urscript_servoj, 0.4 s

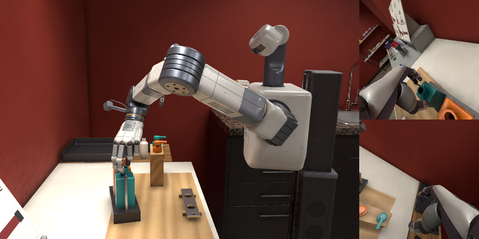R joints 102 43 -69 115 -105 99 -115, 510 -141 1104, 1 0 -100, 100 4 1, 62, tips 15 8 124, 24 84 125, 6 86 125, -10 40 66, -22 39 59. L joints 124 32 -125 105 94 -101 147, 516 244 968, 0 2 -100, -9 -100 -2, 52, tips 15 -13 125, 24 -80 126, 6 -80 125, -10 -42 60, -22 -40 54. Torso joints 610. Base. Camera 233 1191 1317, 12 -97 -20, -99 -12 2
servoj([1.7839, 0.7511, -1.2103, 2.0063, -1.8302, 1.7250, -2.0000]) # right
rq_move(89) # right
set_thumb([0.015, 0.008, 0.124]) # right
set_index([0.024, 0.084, 0.125]) # right
set_middle([0.006, 0.086, 0.125]) # right
set_ring([-0.010, 0.040, 0.066]) # right
set_little([-0.022, 0.039, 0.059]) # right
servoj([2.1616, 0.5501, -2.1883, 1.8322, 1.6401, -1.7642, 2.5594]) # left
rq_move(116) # left
set_thumb([0.015, -0.013, 0.125]) # left
set_index([0.024, -0.080, 0.126]) # left
set_middle([0.006, -0.080, 0.125]) # left
set_ring([-0.010, -0.042, 0.060]) # left
set_little([-0.022, -0.040, 0.054]) # left
set_torso([0.610])
set_base([0.000, 0.000, 0.0000])

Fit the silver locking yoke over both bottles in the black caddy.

servoj([1.7688, 0.5249, -1.3075, 2.1721, -1.8745, 1.7507, -1.6476]) # right
rq_move(99) # right
set_thumb([0.015, 0.009, 0.125]) # right
set_middle([0.006, 0.084, 0.125]) # right
set_ring([-0.010, 0.041, 0.066]) # right
set_little([-0.021, 0.039, 0.059]) # right
servoj([2.3238, 0.7243, -2.1810, 1.8930, 1.6026, -1.8231, 2.3230]) # left
rq_move(117) # left
set_thumb([0.015, -0.014, 0.124]) # left
set_index([0.024, -0.082, 0.126]) # left
set_middle([0.007, -0.080, 0.125]) # left
set_ring([-0.010, -0.040, 0.066]) # left
set_little([-0.022, -0.040, 0.059]) # left
